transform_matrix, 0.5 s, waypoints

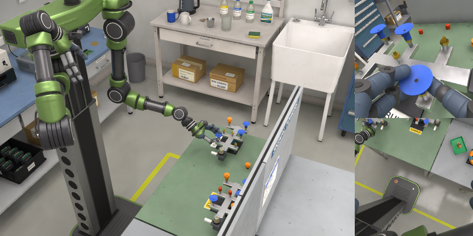R 233 -232 1605, 32 22 -92, 47 -88 -5, 126, tips 0 -75 146, 12 74 147, -12 74 147. L 546 337 968, 72 53 -44, 39 -84 -38, 11, tips 0 19 145, 12 -12 148, -12 -5 147. Base. Camera 1125 -1133 2285, -39 70 -61, 88 47 -3
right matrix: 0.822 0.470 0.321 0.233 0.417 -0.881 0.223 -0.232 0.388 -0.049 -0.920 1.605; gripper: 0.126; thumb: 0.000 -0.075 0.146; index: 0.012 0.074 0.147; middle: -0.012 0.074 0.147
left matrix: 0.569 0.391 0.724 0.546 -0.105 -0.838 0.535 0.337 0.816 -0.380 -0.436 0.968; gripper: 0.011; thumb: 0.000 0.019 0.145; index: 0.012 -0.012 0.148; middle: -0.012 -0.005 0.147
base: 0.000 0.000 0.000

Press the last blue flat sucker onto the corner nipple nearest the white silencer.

right matrix: 0.822 0.470 0.322 0.233 0.417 -0.881 0.224 -0.233 0.388 -0.050 -0.920 1.605
left matrix: 0.574 0.388 0.721 0.545 -0.103 -0.840 0.533 0.336 0.813 -0.380 -0.442 0.950; gripper: 0.000; thumb: 0.000 0.006 0.141; index: 0.012 0.002 0.142; middle: -0.012 0.005 0.142
